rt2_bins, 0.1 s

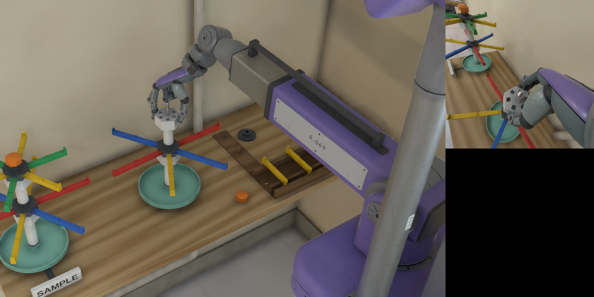R 666 175 261, -29 22 -93, 82 56 -12, 50, tips 15 14 122, 24 79 123, 6 79 123, -8 29 64, -17 31 57. Base. Camera -457 808 1297, 61 -44 -66, -56 -83 3

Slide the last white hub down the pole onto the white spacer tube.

0 128 128 128 128 128 128 157 128 128 128 128 128 128 128 128 128 128 128 128 128 128 128 128 128 128
